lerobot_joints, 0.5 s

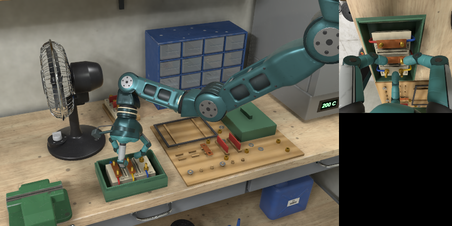R joints -8 41 54 40 -104 81, 559 138 77, 0 0 -100, 41 -91 0, 39, tips 0 -28 136, 24 14 136, -24 14 137. Torso joints 824. Base. Camera -69 836 833, 48 -70 -53, -82 -57 2
{"j1.pos": -8.2, "j2.pos": 40.7, "j3.pos": 53.8, "j4.pos": 39.6, "j5.pos": -103.6, "j6.pos": 80.6, "grip.pos": 26, "thumb_x.pos": 0.0, "thumb_y.pos": -27.7, "thumb_z.pos": 136.2, "index_x.pos": 24.2, "index_y.pos": 13.9, "index_z.pos": 136.3, "middle_x.pos": -23.8, "middle_y.pos": 13.8, "middle_z.pos": 136.7, "t1.pos": 824.5, "forward.pos": 0.0, "left.pos": 0.0, "turn_left.pos": 0.0}

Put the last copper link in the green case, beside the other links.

{"j1.pos": 4.6, "j2.pos": 22.9, "j3.pos": 91.7, "j4.pos": 42.0, "j5.pos": -107.2, "j6.pos": 108.1, "grip.pos": 26, "thumb_x.pos": 0.0, "thumb_y.pos": -27.2, "thumb_z.pos": 136.3, "index_x.pos": 23.6, "index_y.pos": 13.8, "index_z.pos": 136.0, "middle_x.pos": -23.4, "middle_y.pos": 13.5, "middle_z.pos": 136.4, "t1.pos": 824.5, "forward.pos": -0.1, "left.pos": 0.0, "turn_left.pos": 0.0}
